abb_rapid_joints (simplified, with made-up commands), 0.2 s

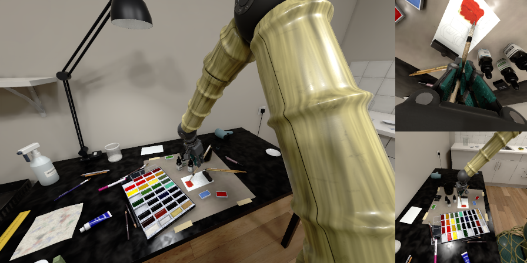R joints 149 2 7 110 -41 -38 98, 739 -239 89, 17 -30 -94, 87 49 0, 10. Torso joints 429. Base. Camera 138 -30 561, 86 -29 -42, -32 -95 0
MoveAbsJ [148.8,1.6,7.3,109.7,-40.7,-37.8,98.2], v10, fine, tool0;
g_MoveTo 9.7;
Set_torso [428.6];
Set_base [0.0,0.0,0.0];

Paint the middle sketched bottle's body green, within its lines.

MoveAbsJ [148.8,1.9,6.9,109.7,-40.9,-37.6,97.8], v30, fine, tool0;
g_MoveTo 0.1;
Set_base [0.1,0.0,0.0];
